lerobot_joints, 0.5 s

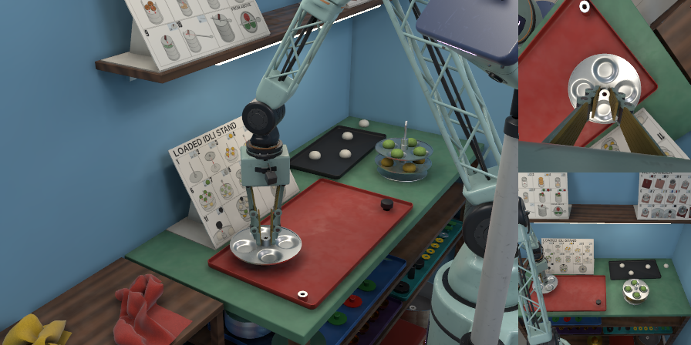R joints -13 22 130 0 28 65, 567 121 894, 1 0 -100, 80 61 1, 25. Torso joints 14. Camera -175 1226 1715, 51 -74 -43, -83 -56 -2
{"j1.pos": -12.7, "j2.pos": 22.1, "j3.pos": 129.8, "j4.pos": 0.0, "j5.pos": 27.5, "j6.pos": 65.5, "grip.pos": 14, "t1.pos": 13.8}

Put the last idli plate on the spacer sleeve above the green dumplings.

{"j1.pos": -0.4, "j2.pos": 16.7, "j3.pos": 131.3, "j4.pos": 0.0, "j5.pos": 32.0, "j6.pos": 53.1, "grip.pos": 0, "t1.pos": 13.8}
